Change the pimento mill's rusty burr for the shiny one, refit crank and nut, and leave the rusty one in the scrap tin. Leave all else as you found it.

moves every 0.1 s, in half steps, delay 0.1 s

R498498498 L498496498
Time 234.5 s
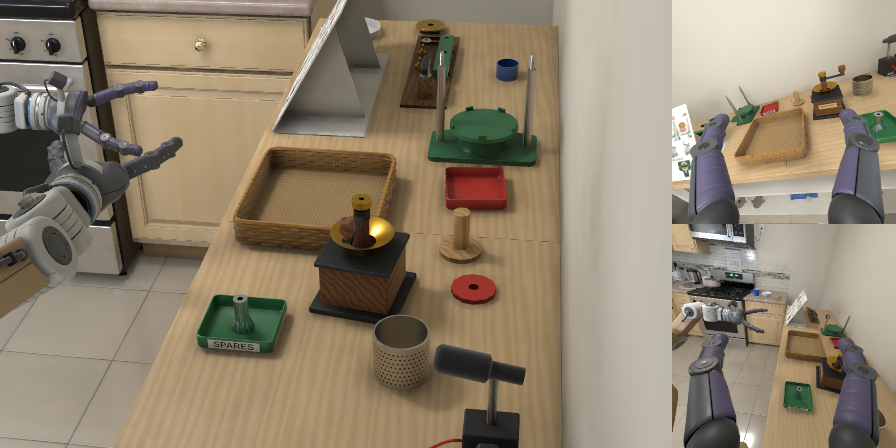C532 R426653543510512599599495491126t500426646i500574647e404632420 L413693643600507495493530405126t500575646i500426647e303723641

B501503497
B503509488
B506519476
B510529463
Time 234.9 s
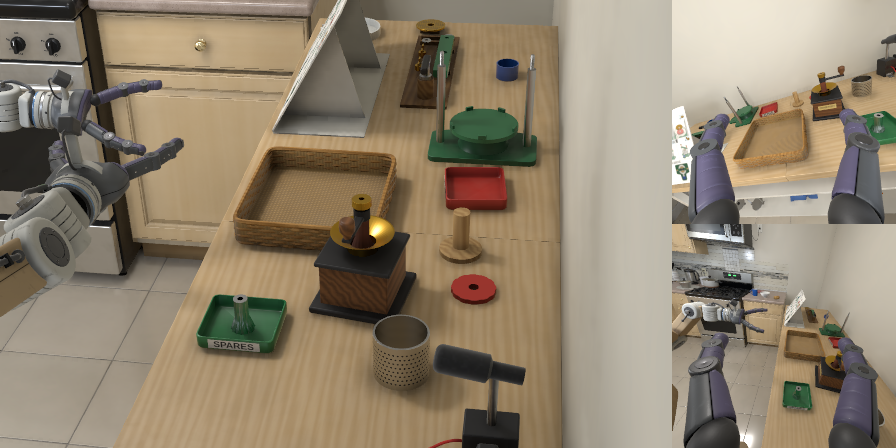C532 R427653543513512598599495488126t500426646i500574647e402632422 L417692643599507492490530405126t500575646i500426647e307723646

B513538451
B516545441
B519551433
B522557426
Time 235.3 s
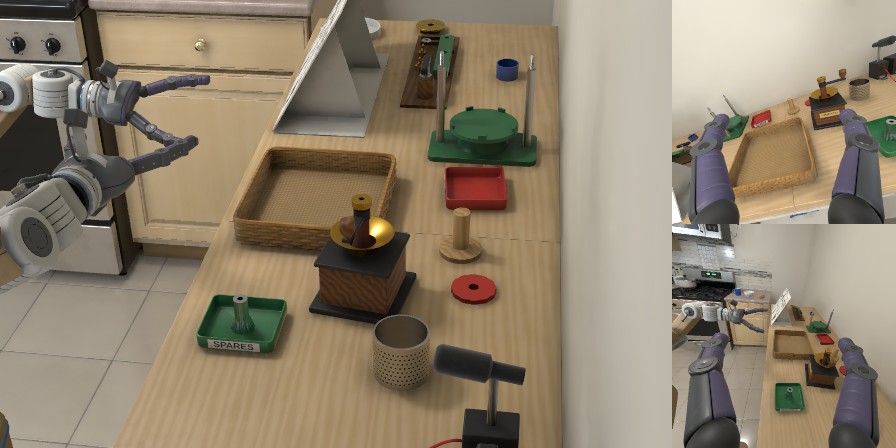C532 R431653547526512596597495474126t500426646i500574647e392632428 L435693648598507479478530407126t500575646i500426647e322723661

B523560421
B524563418
B525564416
B524563418
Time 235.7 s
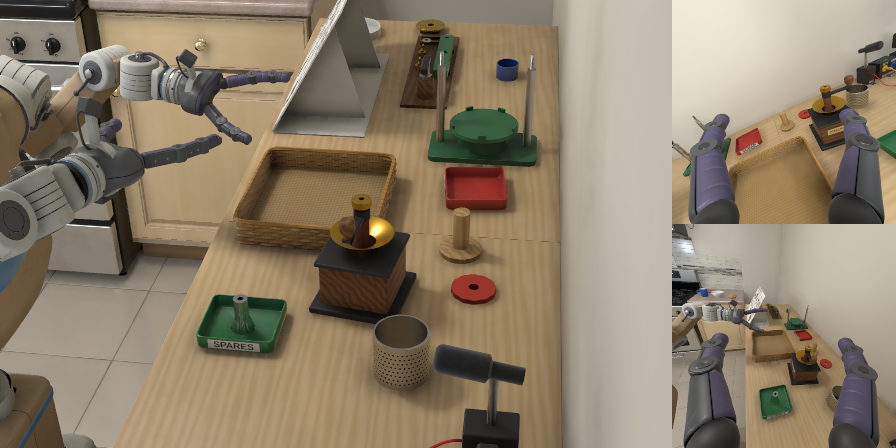C532 R441653552549512586587495451126t500426646i500574647e372632448 L471693648589507455455530416126t500575646i500426647e369723692

B523559423
B521554430
B519550434
B515543444
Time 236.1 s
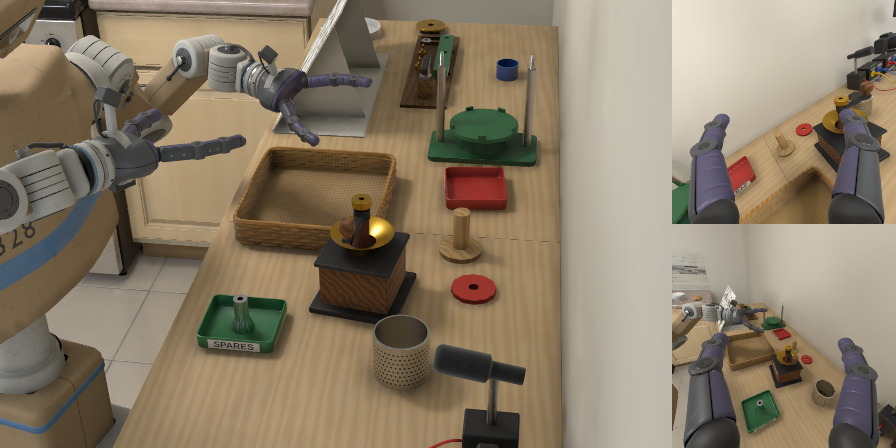C532 R449653553564512576576495436126t500426646i500574647e362632462 L496693643579507440440530425126t500575646i500426647e399723703

L494496499 B512535454
R494496499 B509526466
B506516479
B502507492
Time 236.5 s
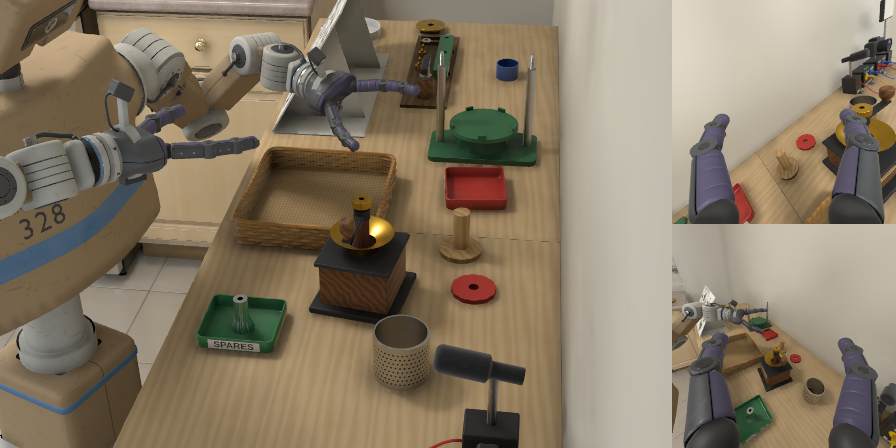C532 R454653554573512567568495427126t500426646i500574647e356632476 L512693637571507430431530434126t500575646i500426647e428723709

hold
hold
hold
hold
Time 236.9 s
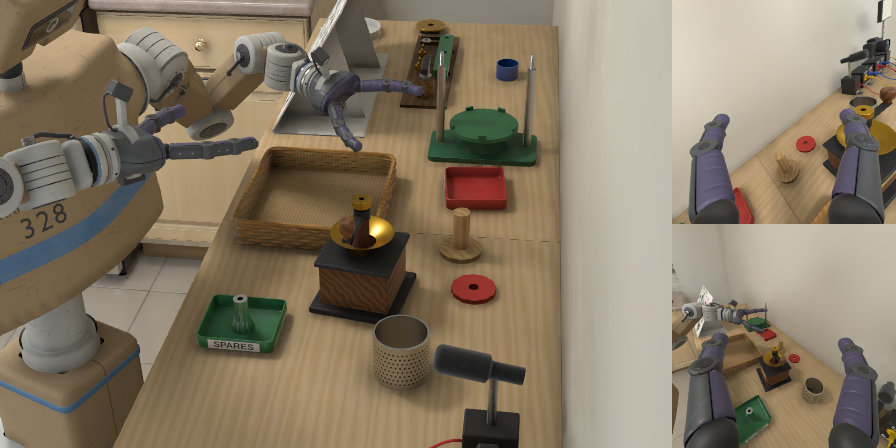C532 R454652554573512567568495427126t500426646i500574647e356632477 L512693637571507430431530434126t500575646i500426647e428723709

hold
hold
hold
R491510491493500505500 L496496497505508491500t500493500i500507500
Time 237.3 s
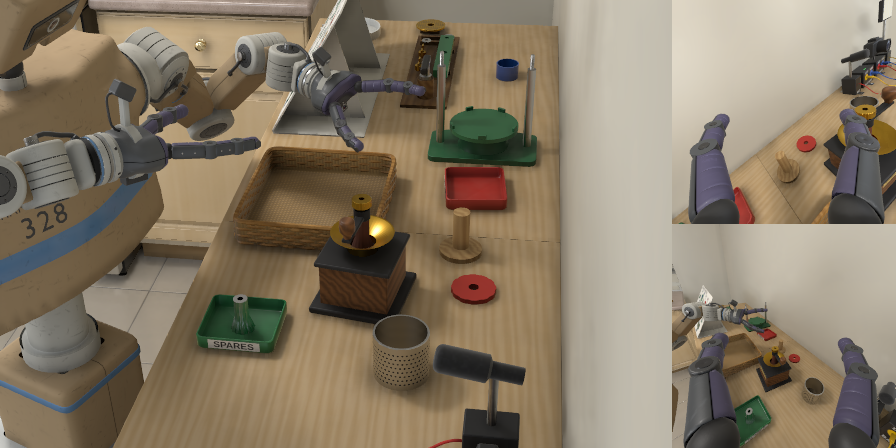C532 R454653554573512567568495427126t500426646i500574647e356632477 L512693637571507430431530434126t500575646i500426647e428723709

R484524482482500512500 L495496495513516480500t500488500i500512500
R476544468469500522500e471488504 L493498493521528463500t500488500i500512500
R468562457457500532500e471488506 L492498489528538447500t500491500i500511500
R461578448448502541500e482482512 L492496487530542434500t500493500i500511500
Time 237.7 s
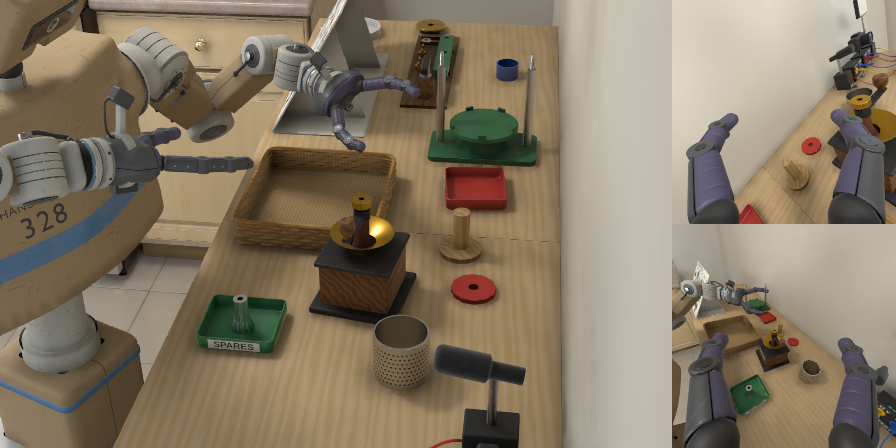C532 R450662548570534563569490428126t500426646i500574647e351630478 L511693635558502419431554451106t500561646i500439647e429724708

R458588443443506544500e495470523 L494496487531544426500t500495500i500511500
R458590443441508544500e513460536 L494496487527542423500t500495500i500511500
R458592443441510546500e530456547 L494496487523540420500t500494500i500511500
R458594443441512546500 L494496487520538418500t500493500i500511500
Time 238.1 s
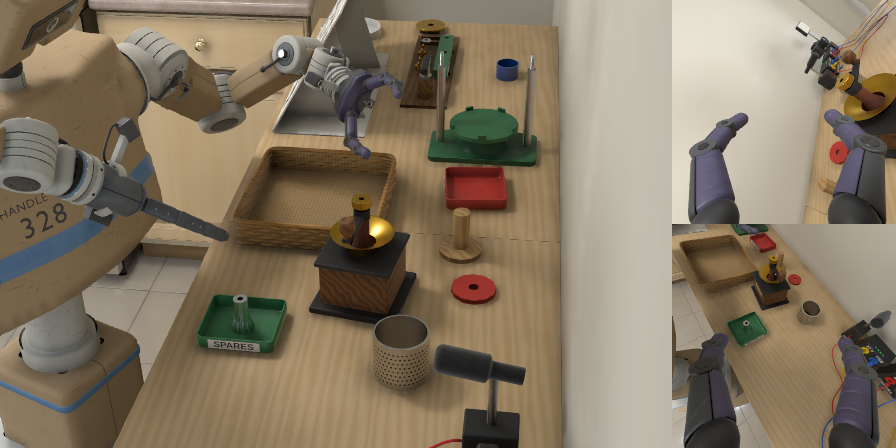C532 R443679537558570542570484430126t500426646i500574647e351626481 L509692632534495406455587479089t500556646i500450647e435720710

R458596443443514544500e562458561 L492496485518538414500t500492500i500511500
R463586448448516537500e569468558 L492494485514536415500t500492500i500512500
R466574455457516532500e567476558 L492494485510534415500t500492500i500511500
R473556466471512522500 L492494485508534412500t500492500i500505500
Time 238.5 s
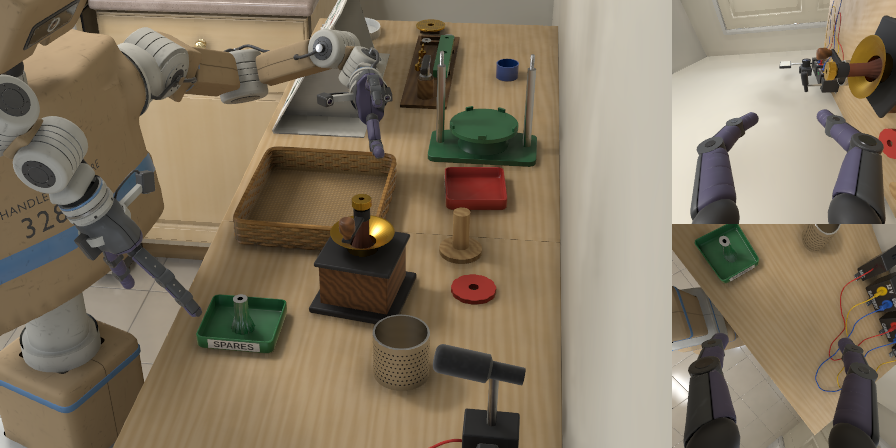C532 R434700524534594503568478430126t500426646i500574647e364617494 L508692629501494400517598495063t500545646i500465647e449704714

R481536477484506512500 L492494487506532416500t500492500i500504500
R488518488 L492492489503524438500t500489500
L493494493501514462500t500492499i500516497
L493496495502510474500t500496500i500501500
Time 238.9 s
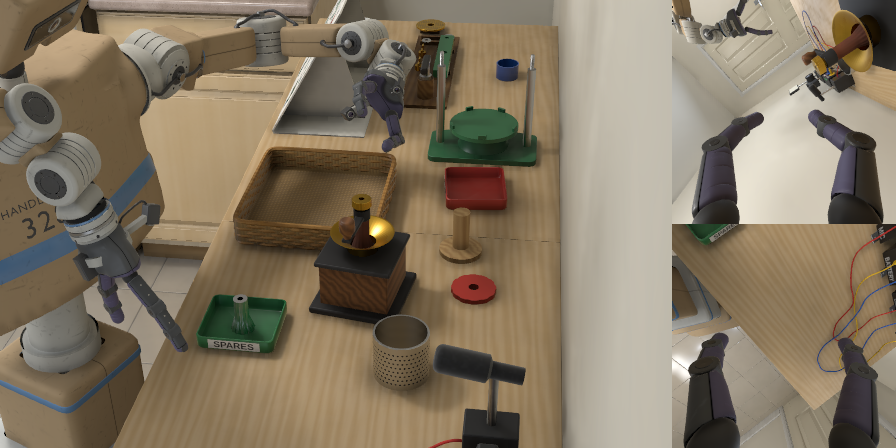C532 R431706521529596496567477429126t500426646i500574647e367617496 L507691627482500402557582490047t500534646i500470647e458689714

L494496497501510476500t500498500
L495496495499510478500
L495496495499508478500
L492496497501508478500
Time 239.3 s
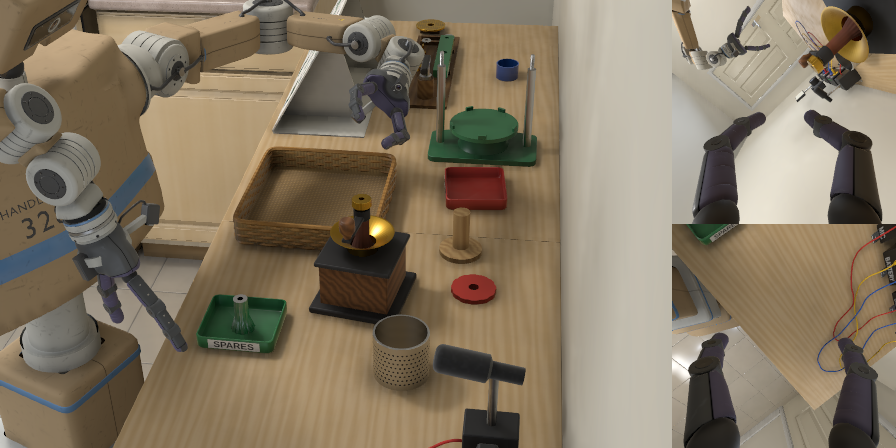C532 R432706521529596496567477429126t500426646i500574647e367617496 L506692626476504403569571485046t500532646i500470647e461682714

L494496499501508476500
L494496497499510476500
L493496495500512474500
L491496495500512474500
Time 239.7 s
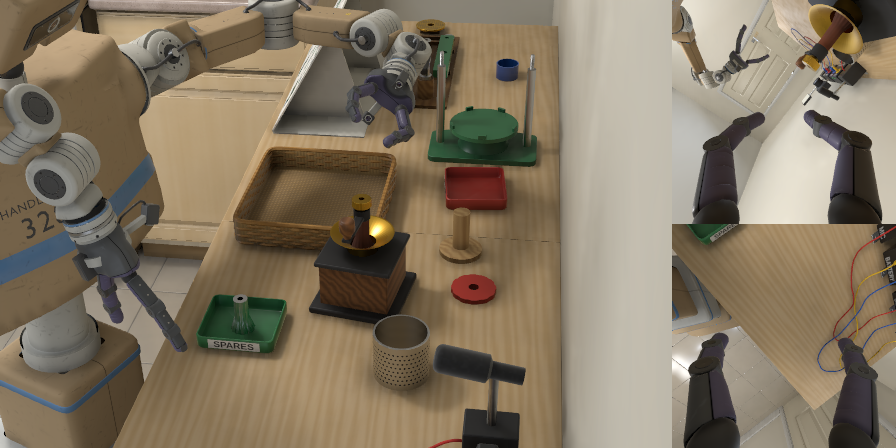C532 R432705521529596496567477429126t500426646i500574647e367617496 L506692626470508405579558480046t500532646i500469647e465680711

L491494495500510474500
L491496493500510474500
L491496493500512472500
L491494491499516464500
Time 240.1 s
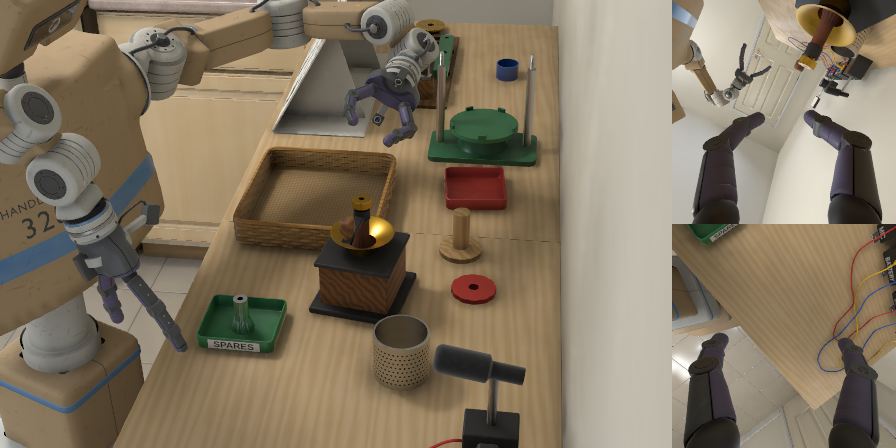C532 R431705521529596496567477429126t500426646i500574647e367617496 L505692625465513407586543474046t500532646i500469647e469677707

L490492488499522453500
L490492486497524447500
L488492484497528437500
L488492484496536427500
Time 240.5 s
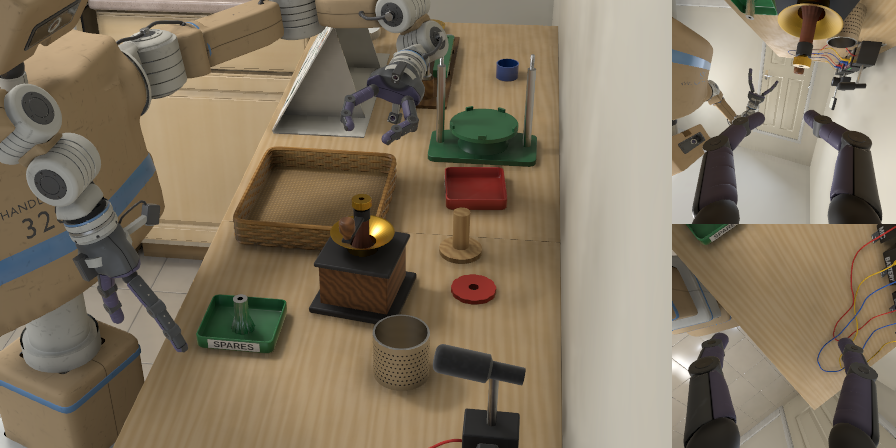C532 R432706521529596496567477429126t500426646i500574647e367617496 L504691623457525413590510458046t500532646i500469647e476668699

L488490484495540421500
L488490482496544417500
L486492482496546417500
L486492482497548419500
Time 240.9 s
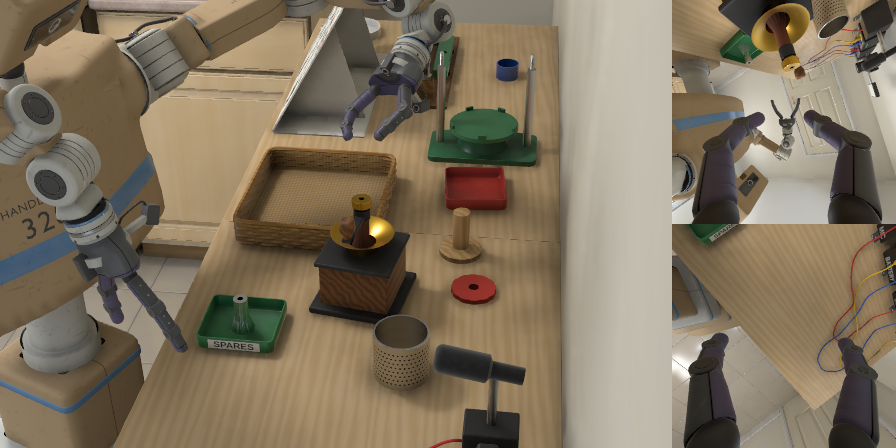C532 R432706521529596496567477429126t500426646i500574647e367617496 L503691620454548425565461435046t500532646i500469647e477652692

L486492484499550421500e495442467
L486492482501552421500e492450471
L487492480503554422500e489454476
L484492482504554426500e486460482
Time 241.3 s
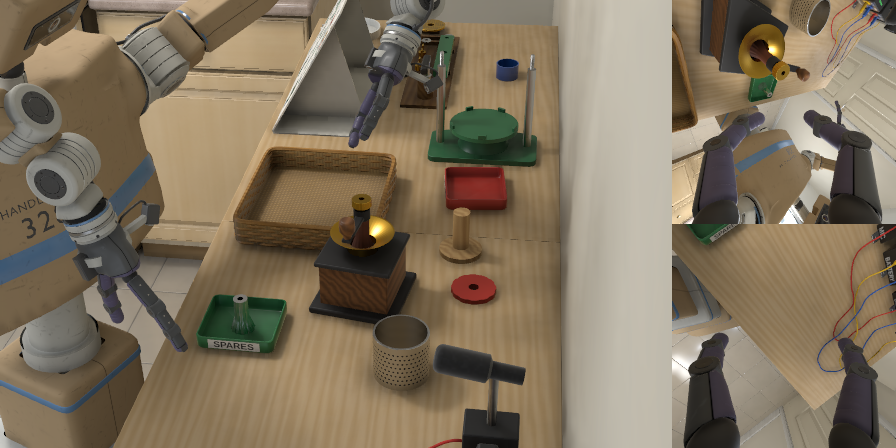C532 R432706521529596496567477429126t500426646i500574647e367617496 L501690617463572441509440421046t500532646i500469647e474641687

L484490482508556428500e484460482
L483492479510558429500
L483494477516558432500e483460477
L481494477520560432500e484460471
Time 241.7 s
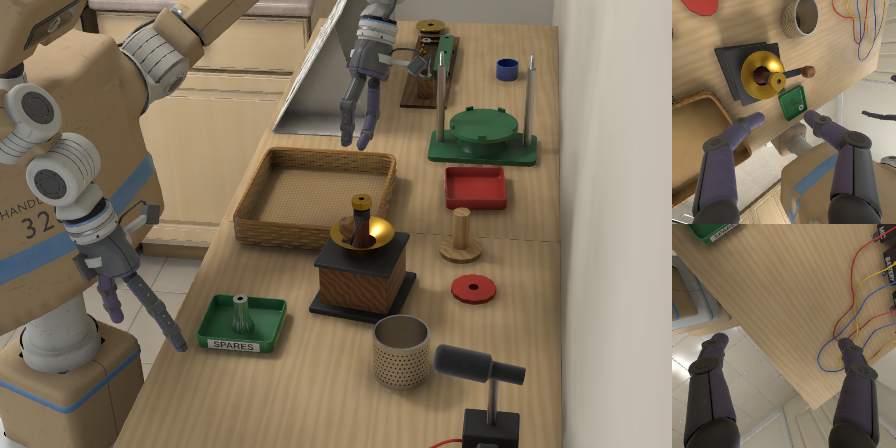C532 R431705521529596496567477429126t500426646i500574647e367617496 L499690614483589458449456426046t500532646i500469647e471633684

L481496477525560437500
L481500477529562437500
L483506479530556448500
L486510486529548456500
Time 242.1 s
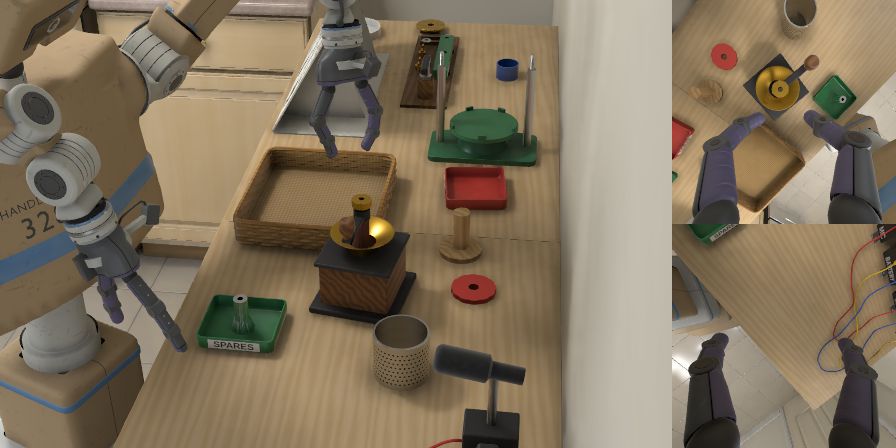C532 R431706521529596496567477429126t500426646i500574647e367617496 L497690610508597476415494448046t500532646i500469647e468627678

L489512490522534471500
L493512495514520484500
L496512497507510493500
L496512499
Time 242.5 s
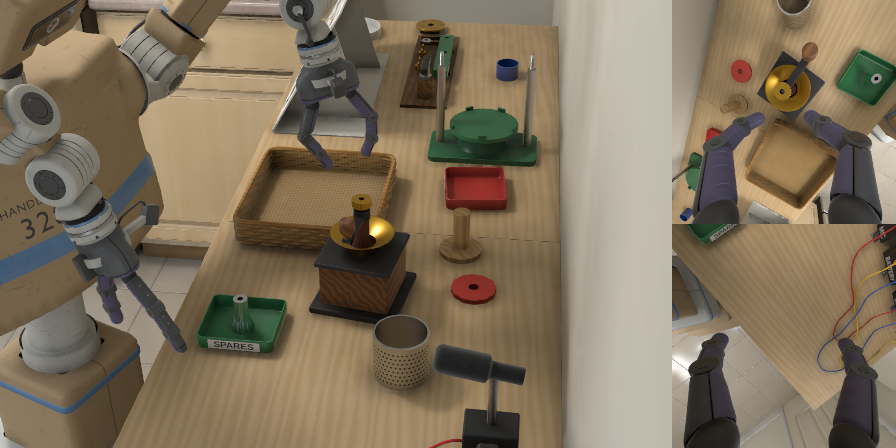C532 R431706521529596496567477429126t500426646i500574647e367617496 L495694608522597487406517469046t500532646i500469647e465621671

L496508499
R498498500498500500500 L496504501
hold
hold
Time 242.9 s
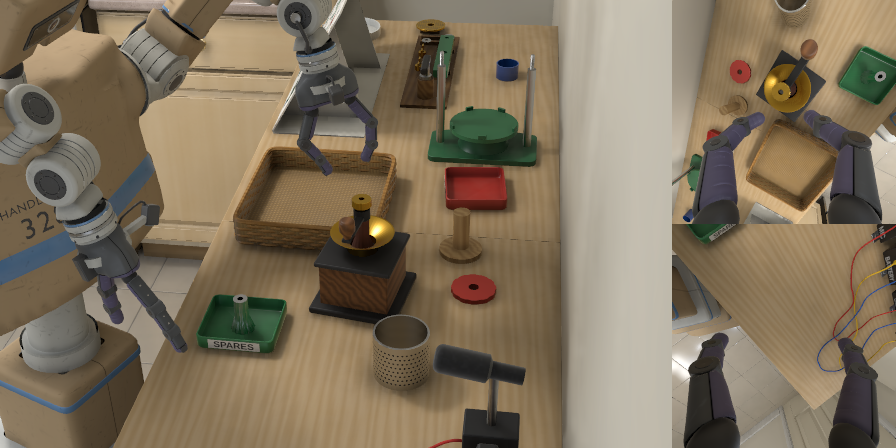C532 R432706521529596495567476430126t500426646i500574647e368617497 L495695608522597487406517470046t500532646i500469647e466622671

L498498500
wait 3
R496496501 L496496501
L496494501
R496496501 L496494501
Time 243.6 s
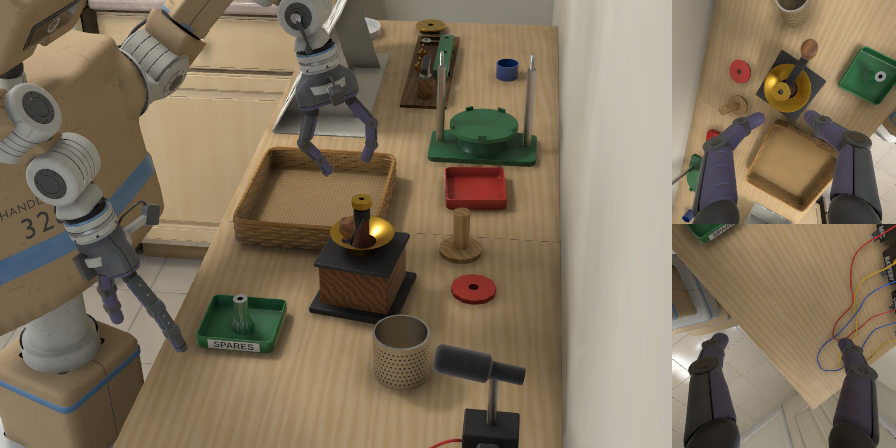C532 R431705521529596495567476430126t500426646i500574647e367617497 L495695608522597487406517469046t500532646i500469647e466622671

R496496501
hold
hold
L505504491503498505500
L517512482507496511500
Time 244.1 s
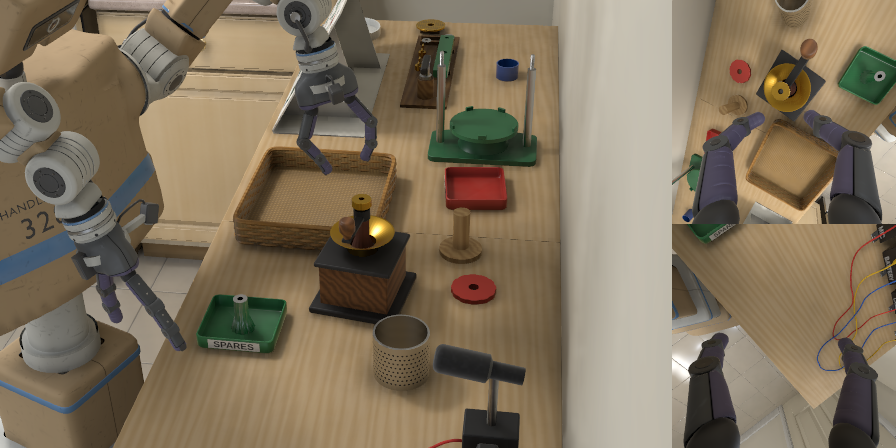C532 R431705521529596495567476430126t500426646i500574647e367616497 L495695608522597487406517469046t500532646i500469647e466622669

L526530473511494520500
L528542472513492524500
L519548480513494524500
L507544493511494520500t500494500i500506500
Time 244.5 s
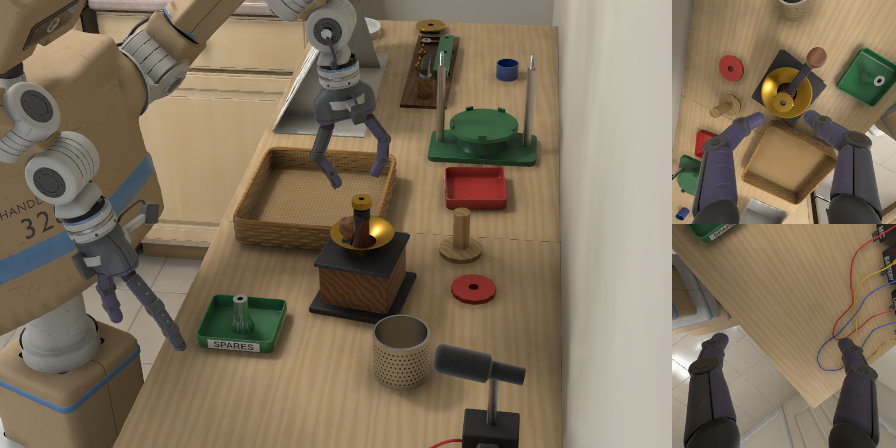C532 R431705521529596495567476430126t500426646i500574647e367616497 L500702603508600496406506466046t500532646i500469647e471625655

L498536500507496511500t500488500i500513500
L496524501503498505500t500487500
L498512502t500490497i500515496
Lt500479491i500531485
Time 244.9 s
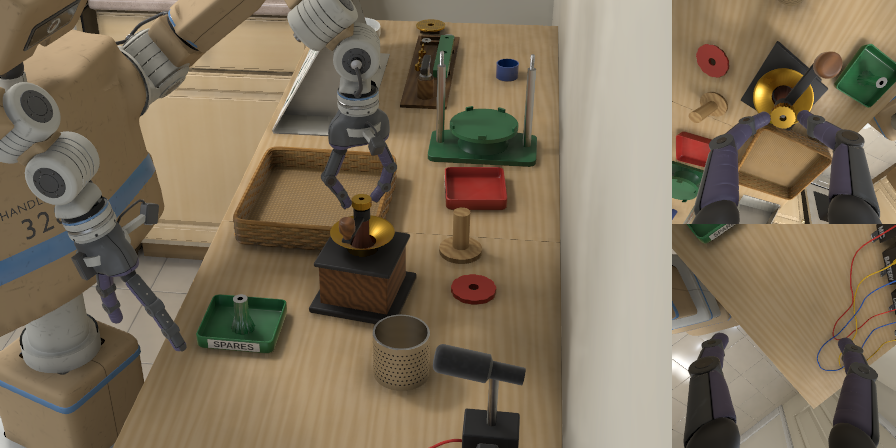C532 R431705521529596495567476430126t500426646i500574647e367616497 L501709603500600501407500464026t500521646i500478647e473628651

Lt500479490i500532484
Lt500476489i500535481
Lt500472485i500540476
Lt500471485i500542475
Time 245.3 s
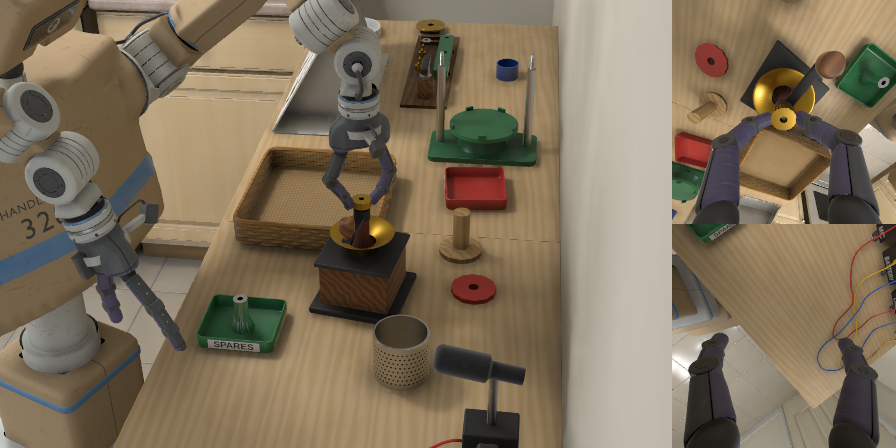C532 R431705521529596495567476430126t500426646i500574647e367616497 L501710603500600501407500464023t500520645i500480646e474628651

Lt500469484i500544473
Lt500469483i500545472
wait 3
L498498502500456500500
L498498502500412500500t500473487i500539478
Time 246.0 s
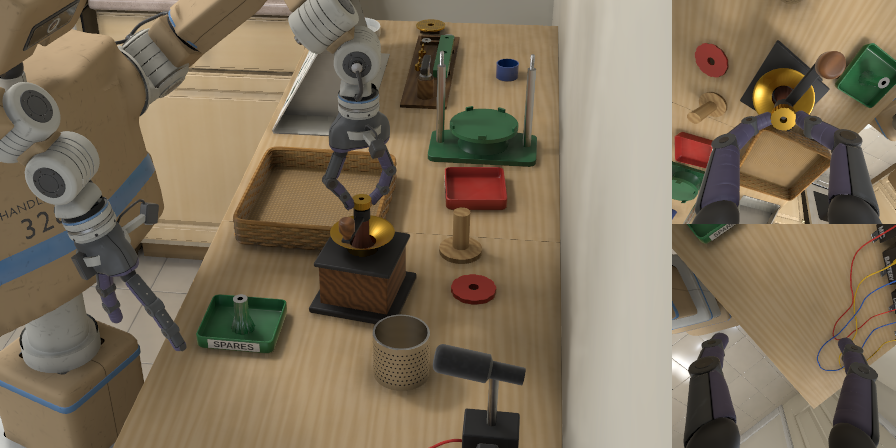C532 R431705521529596495567476430126t500426646i500574647e367616497 L501710603500600500411500455022t500519645i500481646e474629651

L498498502500388500500t500477489i500535482
L498496502500386500500t500479491i500532485e503504496
L498498502500384500500t500480492i500529487
L498498502500386498500t500481493i500528488e501502496
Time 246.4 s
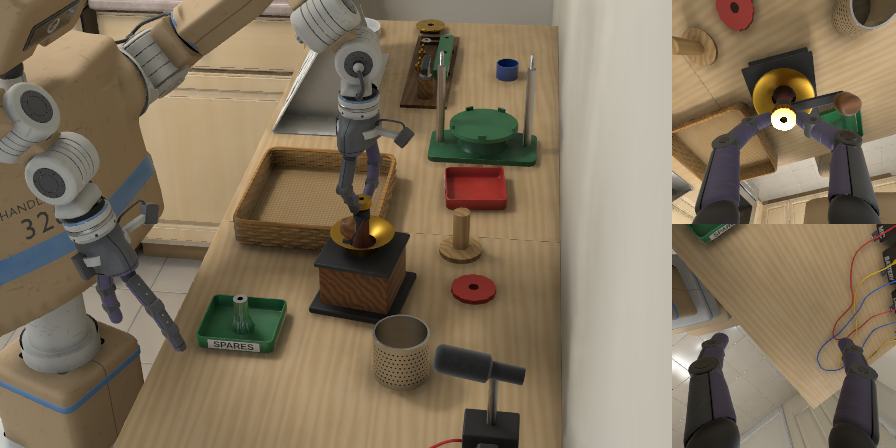C532 R431705521529596495567476430126t500426646i500574647e367616497 L501710603500600500469500405023t500520645i500481646e475630651

L498498502500384498500t500482493i500526489e499500496
L498498502500386500500t500483493i500525489
L498498502500388500500t500484494i500523491e501500494
L498498502500386500500i500522491e499498496
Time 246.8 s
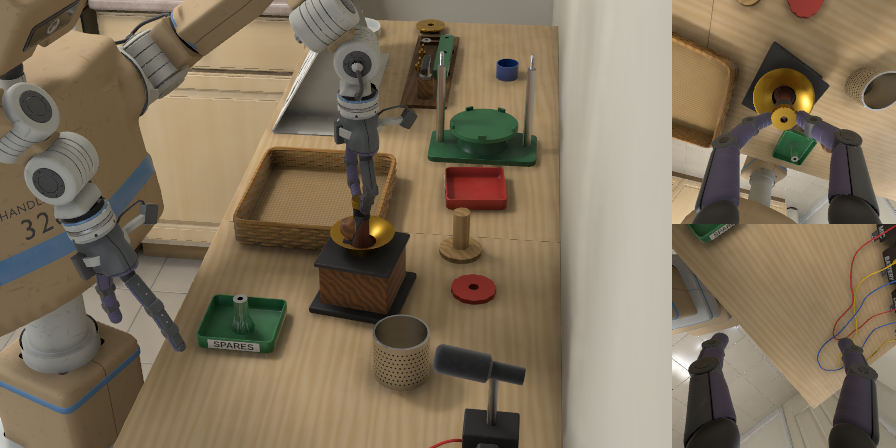C532 R431705521529596495567476430126t500426646i500574647e367616497 L501709603500600500538500408023t500520645i500481646e475630651

L497498504500386500500t500485494e497496495
L497498504500384500500t500485495i500521492
L497498504500384500500e501502494
L497498504500384500500
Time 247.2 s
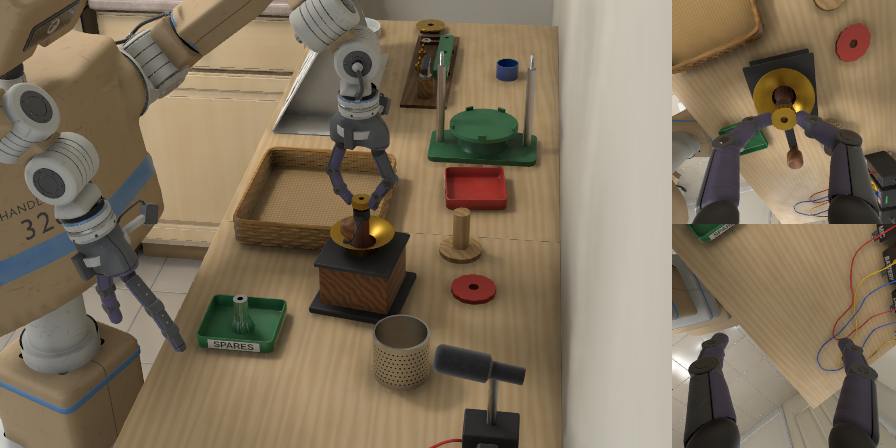C532 R431705521529596495567476430126t500426646i500574647e367616497 L501709603500600500596500473023t500520646i500481646e475630651

L495498503500388500500t500486495i500520493e499498494
R498498502 L495498503500386500500i500519493
L495498503500386500500t500487495i500518493e501500494
L495500503500384502500t500488496i500517494e501502494
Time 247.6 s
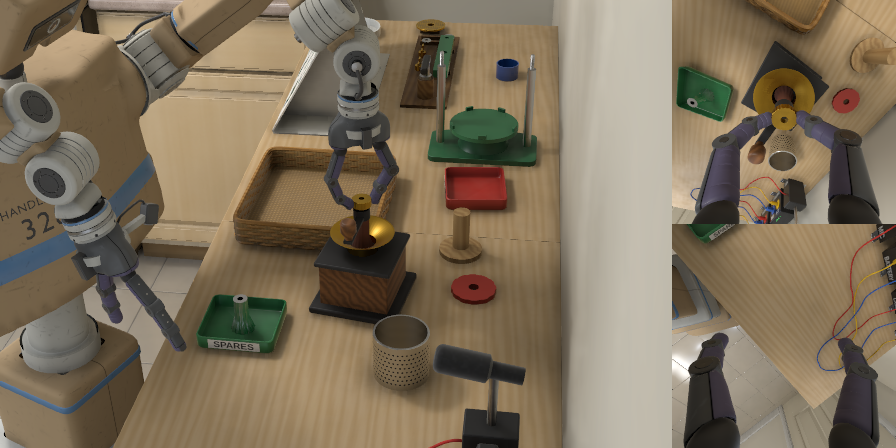C532 R431705521529596495567476430126t500426646i500574647e367616497 L501709603501600500586499551023t500520646i500481646e475630651

L495498503500388500500i500516494e499498494
L495498503500388500500t500489496e501502494
L495498503500388500500e501502494
L495498503500386502500i500516495e501504494
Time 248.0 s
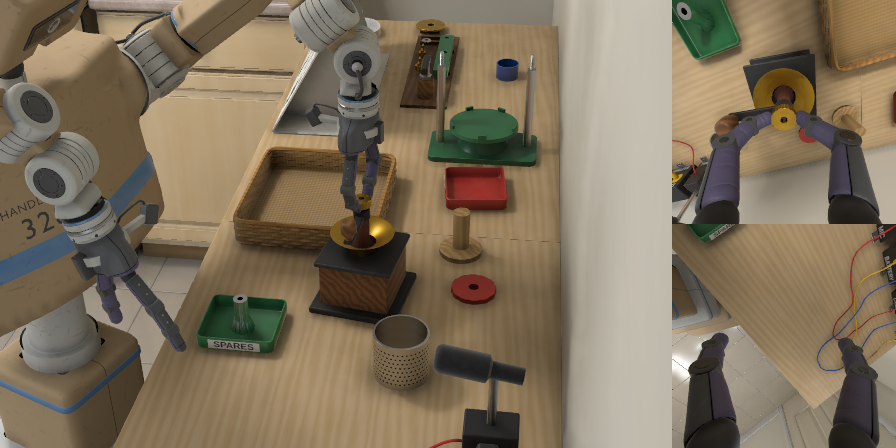C532 R431705521529596495567476430126t500426646i500574647e367616497 L501709603501600500534499594024t500520646i500480646e475630651

L496498501500386500500t500489496i500517494
L494498501500384500500t500488496i500518494e501502496
L494498501500386500500i500518493e501500496
L496498501500386500500e499498496
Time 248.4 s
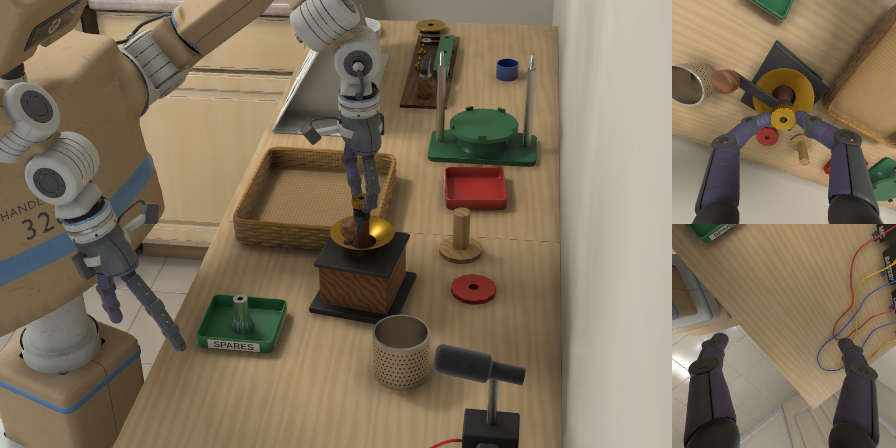C532 R431705521529596495567476430126t500426646i500574647e367616497 L501709603500600501446500584024t500520645i500479646e475630651

L496498499500388500500t500489496
L496498499500394500500t500492498i500513496e507510497
L496498499498426500500t500497499i500505499
L496498501498472500500t500501500i500499500
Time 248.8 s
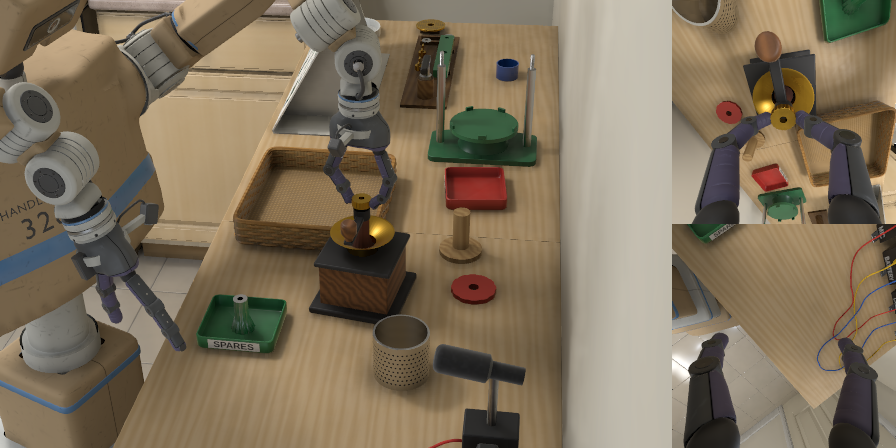C532 R431705521529596495567476430126t500426646i500574647e367616497 L501709603500600500405500531024t500520646i500479647e476631651

L496500501500534500500t500503500i500497500
L498500500500584500500t500505500i500495500
L498498500500606500500t500508500i500493500e487486490
L496496499500612500500
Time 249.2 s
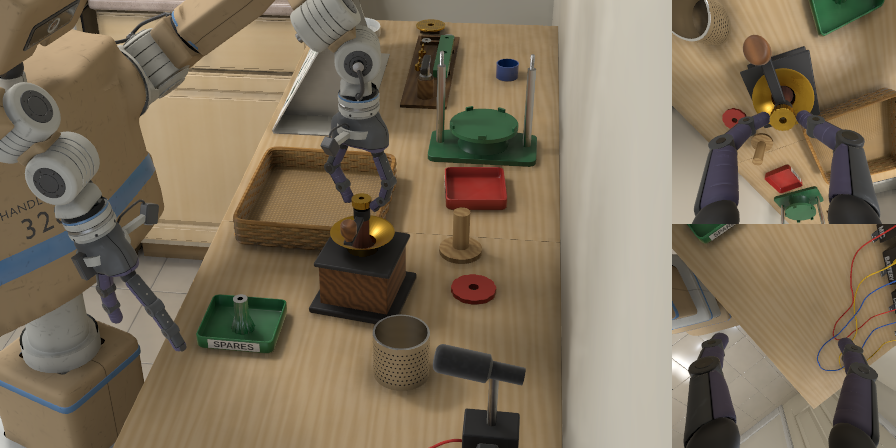C532 R431705521529596495567476430126t500426646i500574647e367616497 L501710603500600500427500569035t500525646i500474647e475630651

L496496501500614500500i500497500
L498496500500612500500t500501500
L498498500500612500500
L498498500500614500500e501500494
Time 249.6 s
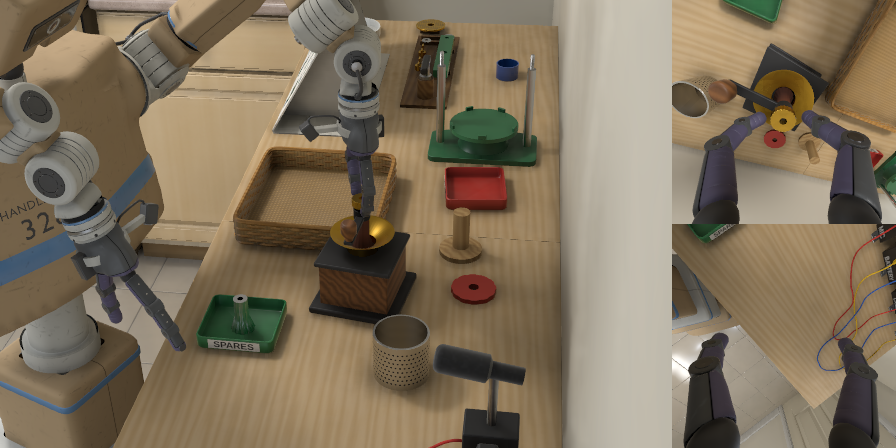C532 R431705521529596495567476430126t500426646i500574647e367617497 L501709603500600500499500600042t500529646i500471647e473627650

L496498501500612500500
L498498502500612500500e505506497
L498498502500614498500
L498498502500612500500e503504496
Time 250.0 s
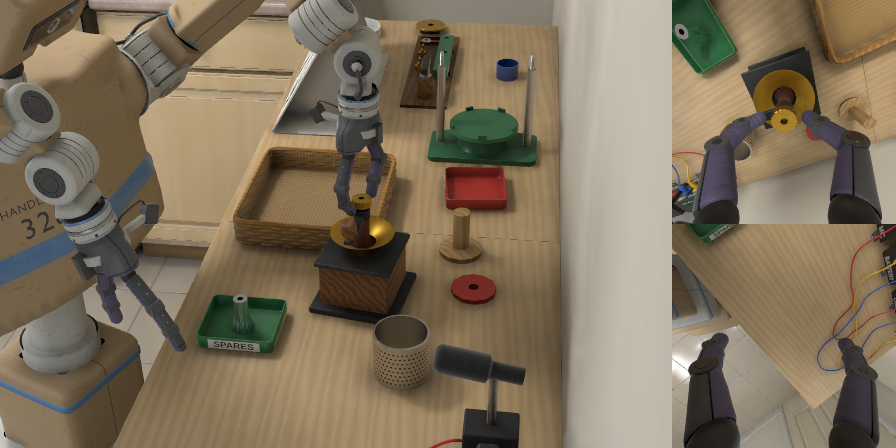C532 R431705521529596495567476430126t500426646i500574647e367616497 L501710603500600500570500571042t500529646i500471647e473627651

L496496499500614500500
L496498499500614500500e505504495
L498498502500614498500
L498498502500614500500e503504496
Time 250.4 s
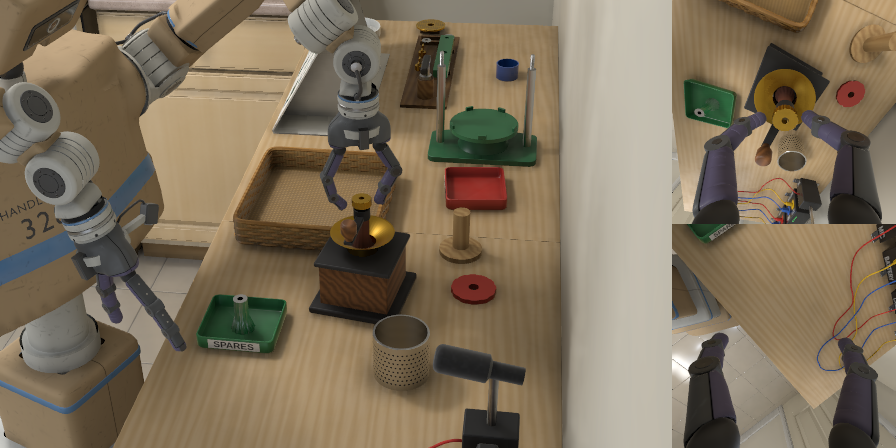C532 R431705521529596495567476430126t500426646i500574647e367616497 L501710603500600500600500500042t500529646i500471647e473627651

L498496502500616500500
L498498500500612500500e503506494
L498496500500612500500
L496498501500612500500e505504497
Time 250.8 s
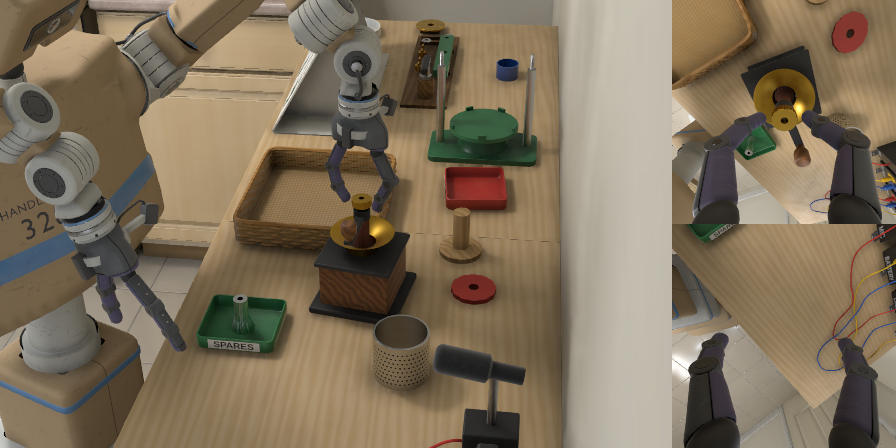C532 R431705521529596495567476430126t500426646i500574647e367617497 L501710603500600500570500428042t500529646i500471647e473627650

L496496501500616498500
L498498502500614500500e505504497
L498498502500612500500
L498498502500612500500t500496500i500505500e501504496
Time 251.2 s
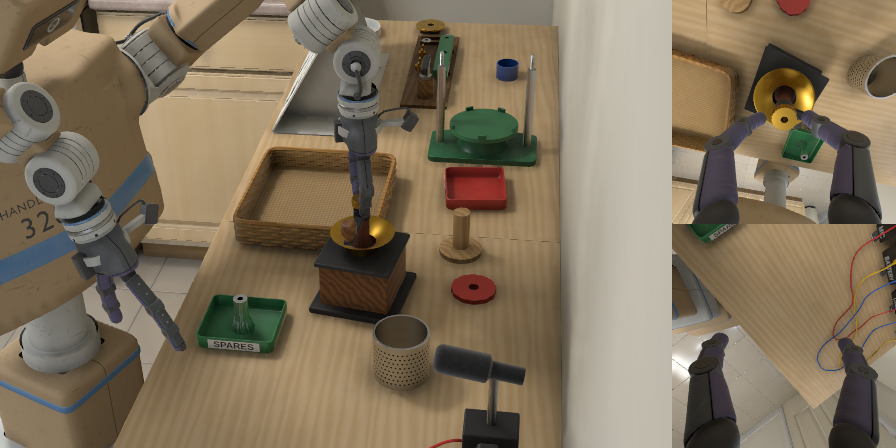C532 R431705521529596495567476430126t500426646i500574647e367616497 L501709603500600500506500400042t500529646i500471647e473627651

L498496500500612500500e503504496
L498498500500606500500t500496500i500506500
L498498500500570500500t500496500i500506500
L496498501500528500500t500496500i500505500
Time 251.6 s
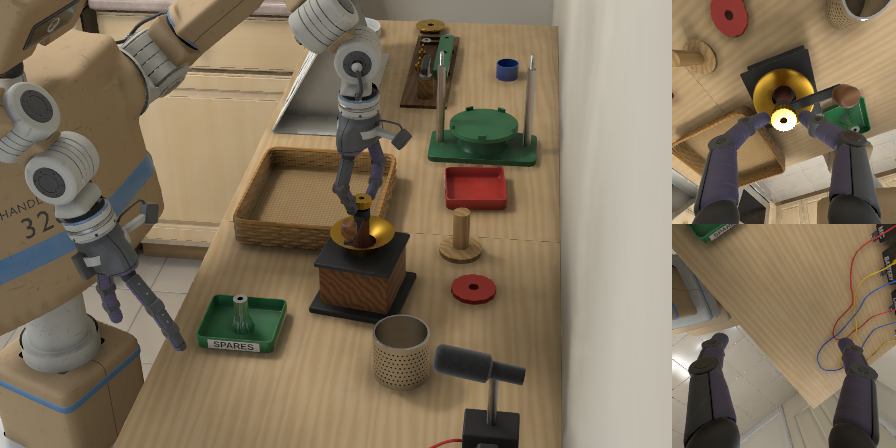C532 R431705521529596495567476430126t500426646i500574647e367616497 L501710603500600501434500425031t500524646i500477647e473627650

Lt500496501
Lt500494498i500511496
L498498500500492500500t500487495i500522491
L498498500500456500500t500484493i500526488
